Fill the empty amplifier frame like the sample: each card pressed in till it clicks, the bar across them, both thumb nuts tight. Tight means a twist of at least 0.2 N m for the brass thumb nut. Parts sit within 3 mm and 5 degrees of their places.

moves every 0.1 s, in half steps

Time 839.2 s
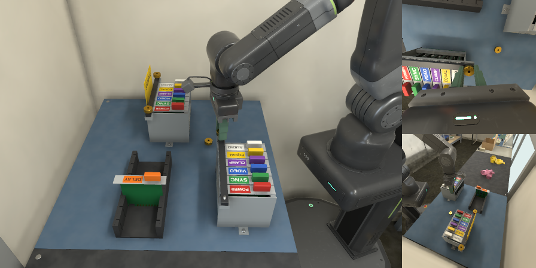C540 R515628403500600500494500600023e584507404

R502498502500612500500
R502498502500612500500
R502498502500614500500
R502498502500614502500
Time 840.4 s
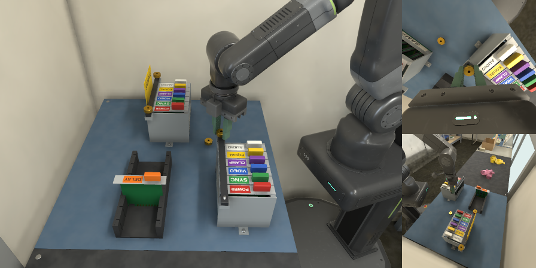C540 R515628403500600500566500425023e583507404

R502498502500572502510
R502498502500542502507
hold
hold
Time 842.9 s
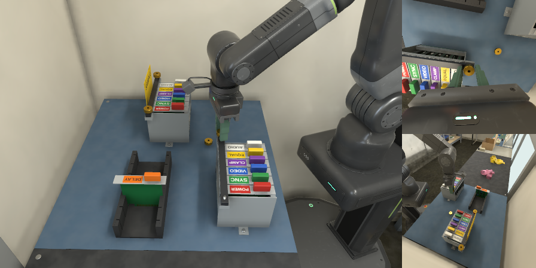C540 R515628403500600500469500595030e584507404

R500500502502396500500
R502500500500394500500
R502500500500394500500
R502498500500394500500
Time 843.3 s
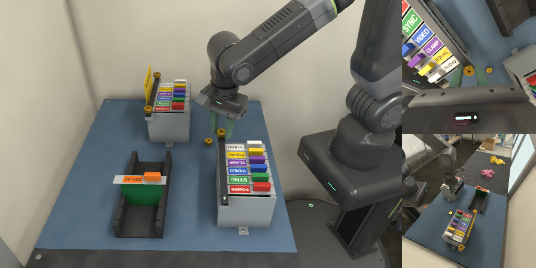C540 R515628403500600500411500546030e584507404

R502498500500394500500
R502498502500396500500
R502500502500396500500
R500500500500394500500
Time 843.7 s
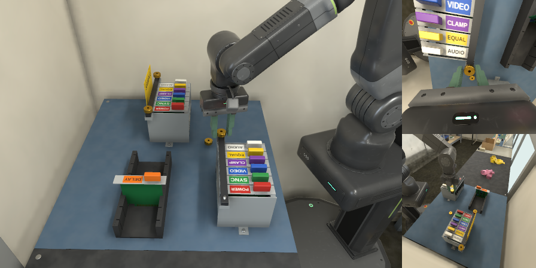C540 R515628403500600500405500470030e584507404

R500500500502394500500
R502498500502394500500
R502498500500398500500
R502498500500420500500
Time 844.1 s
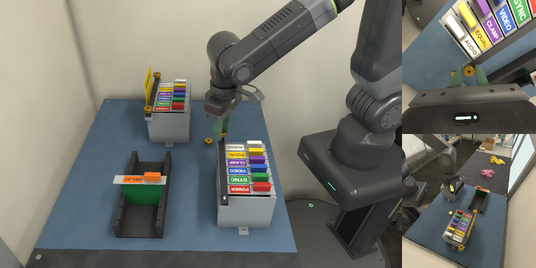C540 R515628403500600501451500413030e584507404

R502500502500444500500
R502500500500470500500
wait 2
R502498502500500500489
R502500502
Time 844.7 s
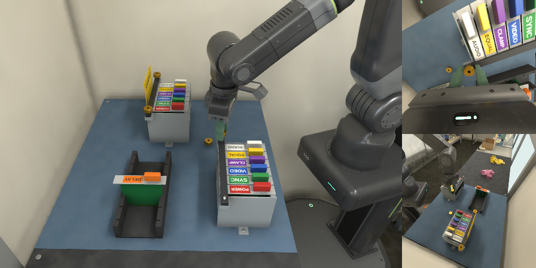C540 R515628403500600501469501405030e584507404

hold
hold
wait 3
R500500502500500500495
hold
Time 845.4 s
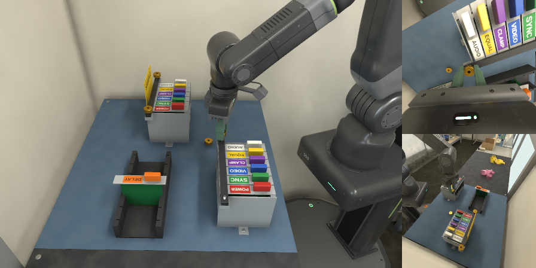C540 R515629403500600501469500405023e583507404

hold
R500500502500528500500
R500500502500560500500
R500500502500586500500
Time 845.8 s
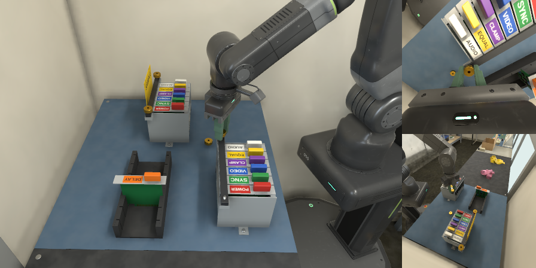C540 R515629403500600501450501414023e583508404

R500500502500602502500
R500500502500610502500
R502498502500614502500
R502498502500614502500
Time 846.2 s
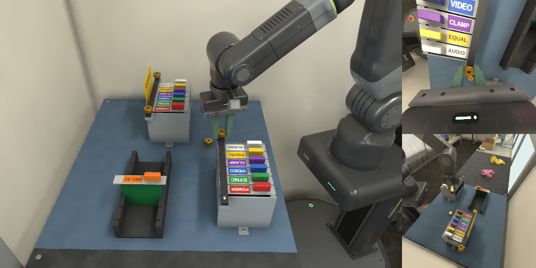C540 R515629403500600501401500485023e583508404

R502498502500614502500
R502498502498614502500
R502498502498614502500
R502498502500614500500
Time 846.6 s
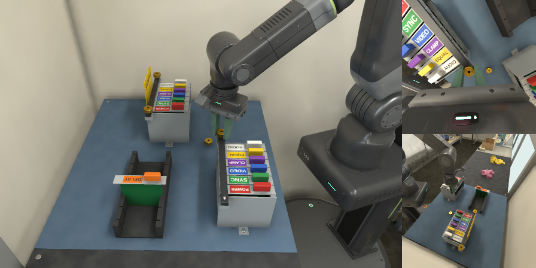C540 R515629403500600500416500554023e583507404

R502498502500614500500
R502498502500612500500
R502498502500612500500
R504498501500612500500
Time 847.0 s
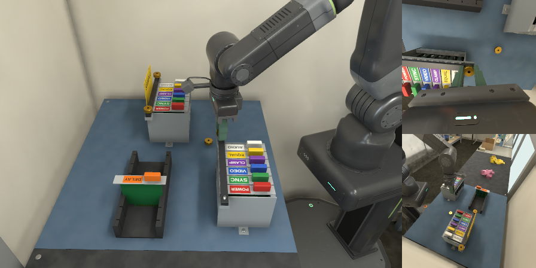C540 R515629403500600500494500600023e583508404

R504498501500612500500
R504498501500612502500
R504498501500612502500
R504498501500612500500
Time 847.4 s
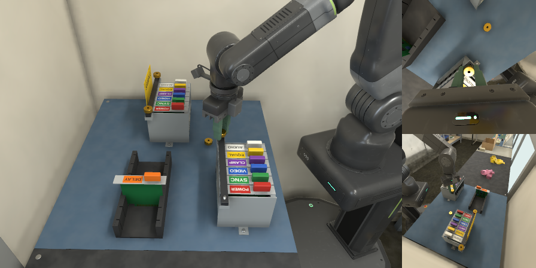C540 R515629403500600501570500572023e583507404

R504498499500612500500
R502498500500612500500
R502498500500612500500
R502498500500612500500
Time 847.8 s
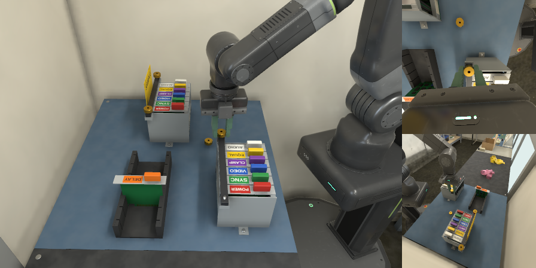C540 R515629403500600501600500497023e583508404

R502498500500612502500
R502498500500614502500
R502498500500610502500
R502498500500594502500
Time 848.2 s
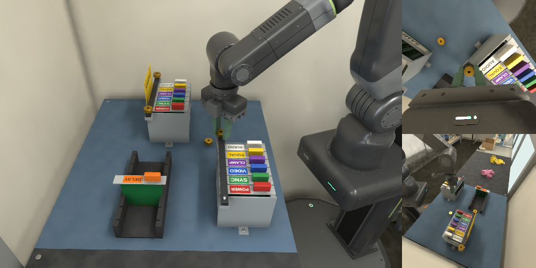C540 R515629403500600500566500425023e583508404

R502498500500572502510
R502498500500540502507
R502498500500514502500
hold
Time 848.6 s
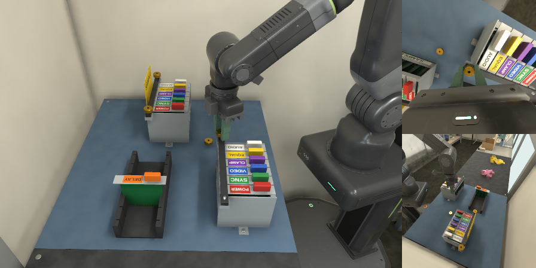C540 R515629403500600500545500411024e583508404

hold
hold
hold
hold
R500498502500474500500
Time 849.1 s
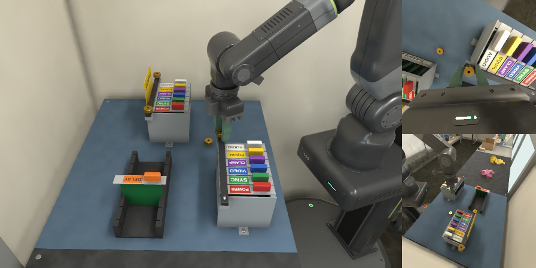C540 R515629403500600501547501412030e584507404

R500498502500446500500
R502500500500420500500
R502500500500404500500
R502498500500396500500
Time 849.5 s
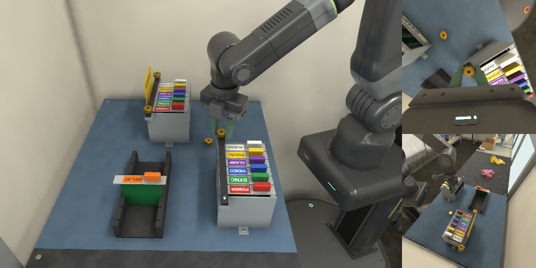C540 R515629403500600500585500447030e584507404

R500498500500396500500
R502498500500396500500
R502500500500394500500
R502500500500394500500
